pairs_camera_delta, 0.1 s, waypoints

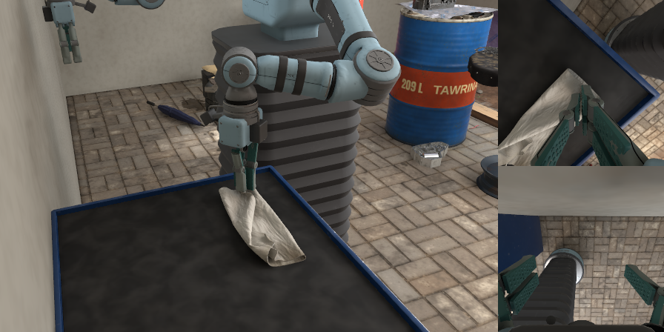R -485 -298 1269, 2 88 47, -37 -43 82, 120. L -12 31 919, 2 88 47, 48 -42 77, 1. Camera 1456, -2 -88 -47

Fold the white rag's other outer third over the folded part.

R: position x=+0 y=+0 z=+0 grip=+1 | L: position x=+0 y=+0 z=+1 rotation rx=-0.4 ry=-0.7 rz=-0.3 grip=-1
